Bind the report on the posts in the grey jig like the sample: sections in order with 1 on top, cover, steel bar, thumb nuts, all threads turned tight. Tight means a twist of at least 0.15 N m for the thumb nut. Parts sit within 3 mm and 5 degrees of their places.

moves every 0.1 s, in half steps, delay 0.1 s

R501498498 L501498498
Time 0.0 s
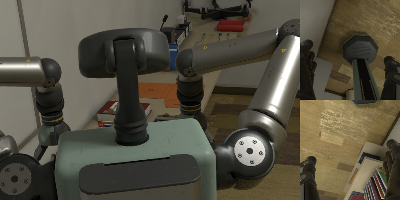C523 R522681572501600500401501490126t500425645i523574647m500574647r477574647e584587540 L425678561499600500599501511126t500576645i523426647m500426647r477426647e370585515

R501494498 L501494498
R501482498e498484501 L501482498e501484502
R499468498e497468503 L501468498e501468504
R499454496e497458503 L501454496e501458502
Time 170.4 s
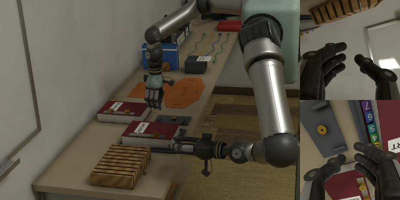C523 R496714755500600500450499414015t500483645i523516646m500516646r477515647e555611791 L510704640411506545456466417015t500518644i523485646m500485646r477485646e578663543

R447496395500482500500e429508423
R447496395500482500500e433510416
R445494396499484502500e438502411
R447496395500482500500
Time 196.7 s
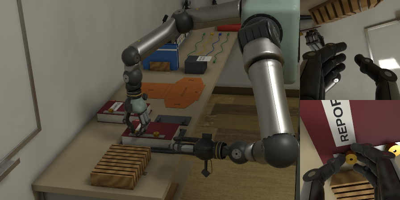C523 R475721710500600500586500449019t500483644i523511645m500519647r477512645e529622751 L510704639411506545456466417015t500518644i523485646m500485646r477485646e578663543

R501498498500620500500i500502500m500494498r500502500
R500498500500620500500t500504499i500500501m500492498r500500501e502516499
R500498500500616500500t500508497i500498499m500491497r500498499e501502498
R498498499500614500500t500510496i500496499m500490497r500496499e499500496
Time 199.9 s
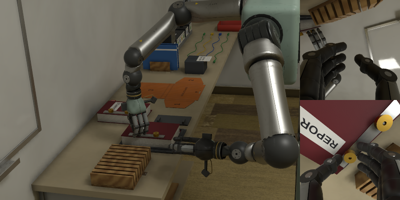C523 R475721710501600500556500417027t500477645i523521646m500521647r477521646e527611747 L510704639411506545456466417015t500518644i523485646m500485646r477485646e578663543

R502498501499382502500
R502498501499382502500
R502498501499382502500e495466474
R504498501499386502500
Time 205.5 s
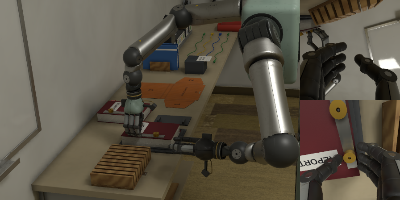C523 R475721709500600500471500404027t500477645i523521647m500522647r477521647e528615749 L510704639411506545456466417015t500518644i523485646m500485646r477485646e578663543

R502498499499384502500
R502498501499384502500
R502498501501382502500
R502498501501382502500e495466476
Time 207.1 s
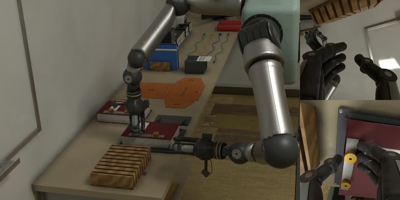C523 R475721709500600500497500600027t500477645i523521647m500522647r477521647e525601740 L510704639411506545456466417015t500518644i523485646m500485646r477485646e578663543

R502498501500450500500t500504500e500508506
R500498500500546500500t500503498i500499499m500497498r500499499
R503500503498604499500t500502500i500499500m500498499r500500499
R503498503498620499500t500501500m500498499
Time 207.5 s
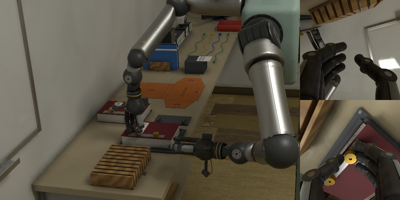C523 R475721709500600500468500595021t500480645i523517647m500519647r477516647e525602742 L510704639411506545456466417015t500518644i523485646m500485646r477485646e578663543

R503498503501620498500t500504499i500498500m500495499r500498500
R504498501501618498500t500511496i500494498m500492498r500494499
R502498501500618500500t500516493i500492497m500490497r500492498
R501498502500620500500t500513495i500494498m500491497
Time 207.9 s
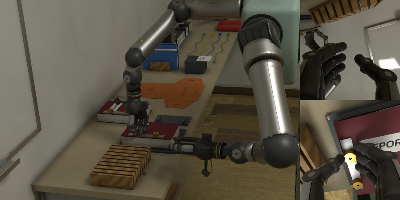C523 R475721709500600500553500585019t500482645i523515646m500518647r477515646e527610747 L510704639411506545456466417015t500518644i523485646m500485646r477485646e578663543

R503498503499618498500t500510496i500497499r500497499
R503498503499620498500t500506498i500501501m500492498r500500501
R504498501500618500500t500504499i500503501m500493498r500502501
R504498501500618500500t500502499i500504501m500494498r500503501
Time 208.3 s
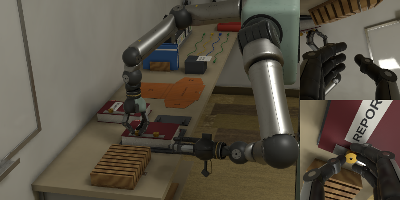C523 R475721710500600500599500511018t500484644i523510644m500519647r477510644e528618749 L510704639411506545456466417015t500518644i523485646m500485646r477485646e578663543

R504498501501618498500t500501500i500503501m500495499r500503501
R502500501501620498500t500501500i500503501r500503501
R502500501500620500500
R502498501498620499500t500501500m500496499
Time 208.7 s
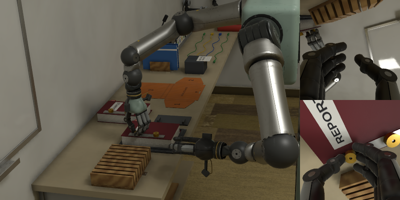C523 R475721710500600500572500430019t500482645i523513646m500519647r477513646e529624750 L510704639411506545456466417015t500518644i523485646m500485646r477485646e578663543

R502498501498618499500e501508498
R502500501500614500500t500501500
R502498501500612500500r500501501e497504495
R502500501499614498500i500501500m500497499e497496495
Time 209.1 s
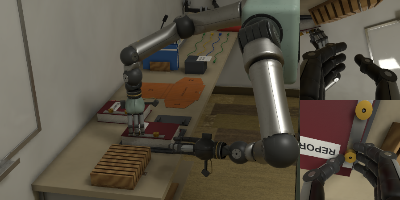C523 R475721709500600500492500400020t500481645i523514646m500519647r477513646e530628751 L510704639411506545456466417015t500518644i523485646m500485646r477485646e578663543

R502498501499614498500t500501499r500501500
R502498501500612500500e500498500
R504500499500612500500e498496499
R502498501500614500500t500504499e499498498
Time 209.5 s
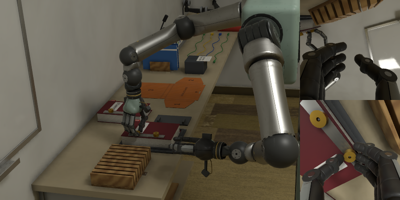C523 R475721710500600500420500440020t500480645i523515646m500518647r477514646e530628751 L510704639411506545456466417015t500518644i523485646m500485646r477485646e578663543

R502498501499614498500t500503499
R502498501498618499500t500501500m500499500
R502498499500602500500t500499500m500501500
R502498501500556500500i500501500r500501500
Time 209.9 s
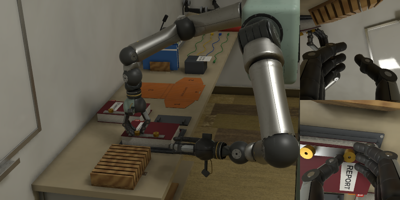C523 R475721710500600500402500522021t500480645i523515646m500518647r477515646e531630751 L510704639411506545456466417015t500518644i523485646m500485646r477485646e578663543

Rt500499500i500502500m500502500r500502500
Rt500498500m500502500
Rt500497500i500504500m500504500r500504500
hold
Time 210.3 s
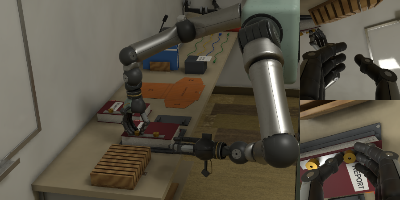C523 R475721709500600500411500545023t500478645i523517646m500519647r477516646e531632751 L510704639411506545456466417015t500518644i523485646m500485646r477485646e578663543

Rt500499499i500503500r500505500
R502498501500482500500i500503500r500504500e492478498
R502494501500438500500t500499500i500503501m500501500r500504501e486448498
R502490501499400502500r500503500e484444497
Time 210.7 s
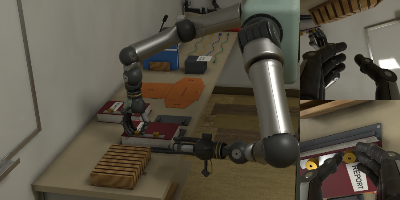C523 R475721709500600500408500540028t500477645i523520646m500522647r477520646e531630751 L510704639411506545456466417015t500518644i523485646m500485646r477485646e578663543

R502490501499386502500e490458497
R504492501500384500500i500501500r500501500e493468494
R504492501502384501500e496468493
R502492501499384502500e492468491
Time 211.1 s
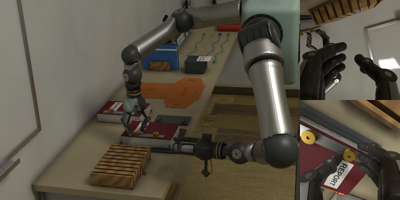C523 R475719710500600500407500462030t500476645i523522647m500523647r477523646e529620750 L510704639411506545456466417015t500518644i523485646m500485646r477485646e578663543

R502490501499384502500
R504492501499402502500
R504494501500446500500
hold
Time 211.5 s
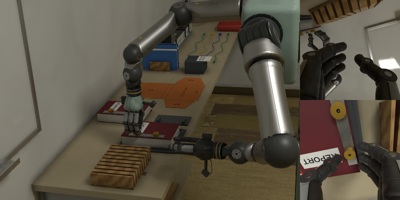C523 R475718709500600500465500406030t500476645i523523647m500523647r477523647e528613750 L510704639411506545456466417015t500518644i523485646m500485646r477485646e578663543

hold
hold
Rt500495502i500509502m500505501r500508502
Rt500480505i500526505m500520504r500526505
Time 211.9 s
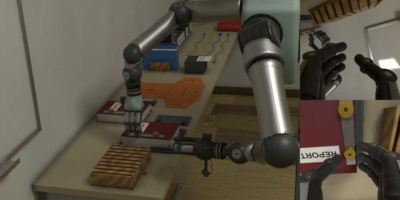C523 R475718710500600500471500404030t500476645i523523647m500523647r477523647e527612749 L510704639411506545456466417015t500518644i523485646m500485646r477485646e578663543

Rt500463504i500553498m500538503r500552498
Rt500456499i500570482m500544499r500569482
Rm500534495
Rm500519495
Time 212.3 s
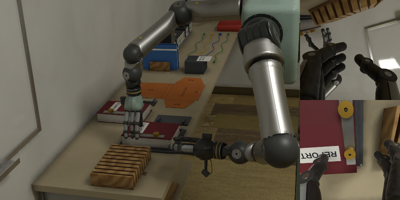C523 R475718710500600500471500404103t500441650i523582644m500561650r477581644e527613749 L510704639411506545456466417015t500518644i523485646m500485646r477485646e578663543

Rt500488496i500512491r500514490
Rm500503499
Rt500497498i500503497m500499500
R501498502t500502499m500495500
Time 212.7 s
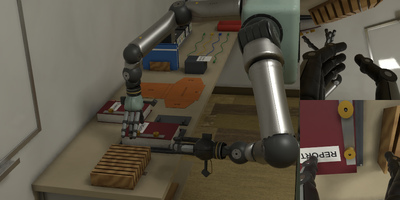C523 R475718710500600500471500404126t500427646i523601630m500573646r477603629e527613749 L510704639411506545456466417015t500518644i523485646m500485646r477485646e578663543

R501498502499498502500t500504499
Rt500505500m500495500
Rt500504500m500495500
R501498502498500499500t500504500m500495500
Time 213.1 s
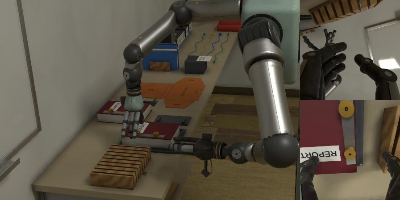C523 R475718710500600500472500404119t500431645i523602629m500567647r477603629e528612750 L510704639411506545456466417015t500518644i523485646m500485646r477485646e578663543

Rt500504500m500495500
Rt500506500m500496500
Rt500509500m500495500
R504498501499500502500t500509500m500496500
